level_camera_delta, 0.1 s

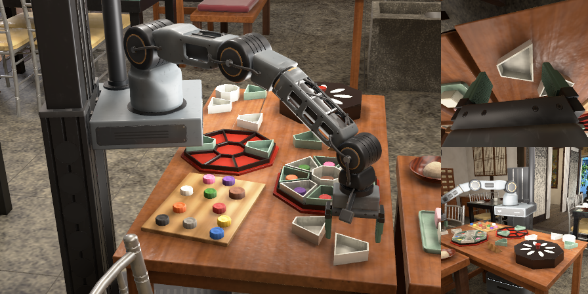R 269 769 1199, 0 100 -1, -98 0 19, 94. Base. Camera 834, -1 42 91, 100 2 0

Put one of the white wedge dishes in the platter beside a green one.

R501518504500500500501 B500500500
